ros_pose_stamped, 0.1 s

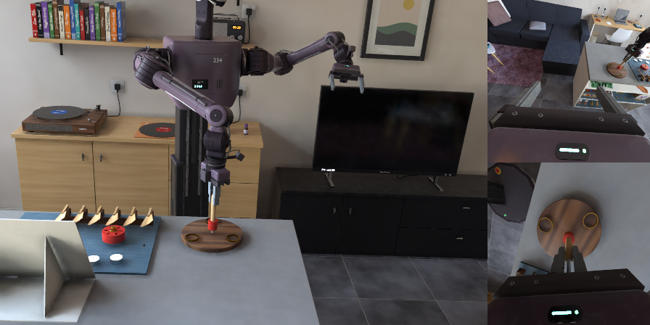R 592 -103 137, 0 0 -100, 97 22 0, 15. L 274 552 420, 79 -30 -53, -32 -95 5, 110. Base. Camera 2029 -567 855, -87 34 -36, 34 94 5
right_pose: {position: {x: 0.5921, y: -0.1030, z: 0.1368}, orientation: {x: 0.623, y: 0.782, z: -0.002, w: 0.000}}
right_gripper: {position: 0.0149}
left_pose: {position: {x: 0.2741, y: 0.5524, z: 0.4198}, orientation: {x: 0.864, y: -0.130, z: 0.475, w: 0.103}}
left_gripper: {position: 0.1100}
base: {forward: 0.0000, left: 0.0000, turn_left: 0.000}

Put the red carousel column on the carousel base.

right_pose: {position: {x: 0.5928, y: -0.1040, z: 0.1321}, orientation: {x: 0.623, y: 0.782, z: -0.002, w: 0.001}}
right_gripper: {position: 0.0000}
left_pose: {position: {x: 0.2742, y: 0.5519, z: 0.4200}, orientation: {x: 0.865, y: -0.130, z: 0.474, w: 0.102}}
base: {forward: 0.0000, left: 0.0001, turn_left: 0.000}
